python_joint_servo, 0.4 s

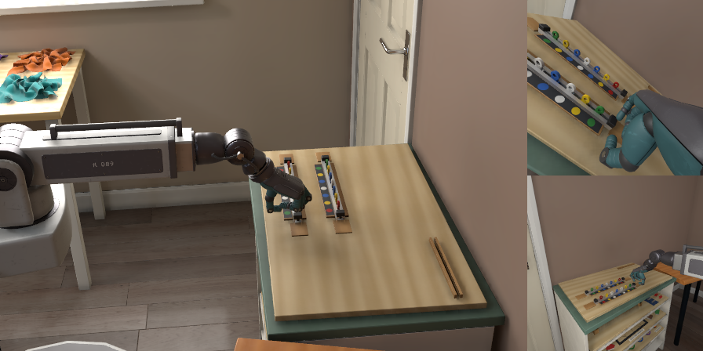R joints 10 88 20 0 -51 3, 656 -89 827, 1 3 -100, 98 -22 0, 13, tips 18 25 104, 17 70 105, 7 36 87, -9 31 78, -18 32 70. Torso joints 543. Base. Camera 204 -1514 1793, 23 84 -50, 96 -28 -3
arm.servo_j([0.172, 1.538, 0.020, -0.008, -0.889, 0.060])
arm.gripper.move(0.013)
arm.move_thumb(0.018, 0.025, 0.104)
arm.move_index(0.017, 0.070, 0.105)
arm.move_middle(0.007, 0.036, 0.087)
arm.move_ring(-0.009, 0.031, 0.078)
arm.move_little(-0.018, 0.032, 0.070)
torso.move(0.543)
base.move(0.000, 0.000, 0.000)

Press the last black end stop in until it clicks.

arm.servo_j([0.179, 1.656, 0.022, -0.017, -1.007, 0.060])
arm.gripper.move(0.019)
arm.move_thumb(0.017, 0.020, 0.105)
arm.move_index(0.016, 0.075, 0.105)
arm.move_middle(0.007, 0.036, 0.086)
arm.move_little(-0.018, 0.033, 0.070)
